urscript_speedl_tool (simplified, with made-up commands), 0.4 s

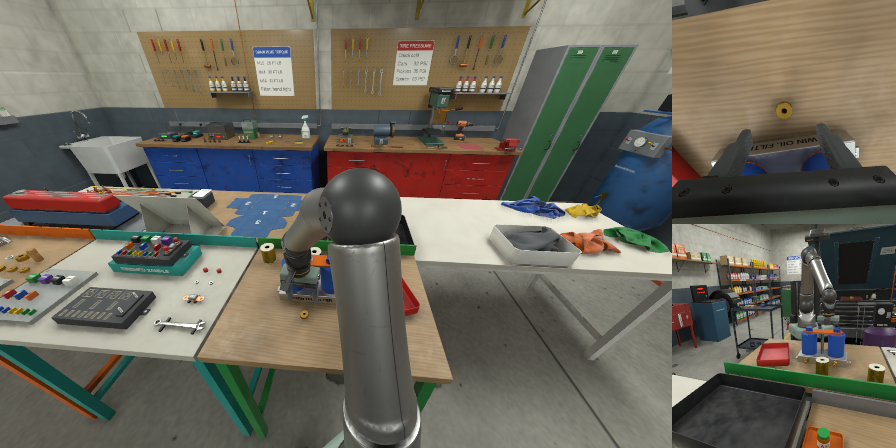R -108 595 479, 0 100 0, -99 0 16, 74. Base. Camera 694, 0 55 84, 100 0 0

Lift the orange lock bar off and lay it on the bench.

speedl(in_tool([-0.058, -0.001, -0.200, 0.00, -0.01, 1.50]), a=5)
rq_move(83)
set_base([0.000, 0.000, 0.000])
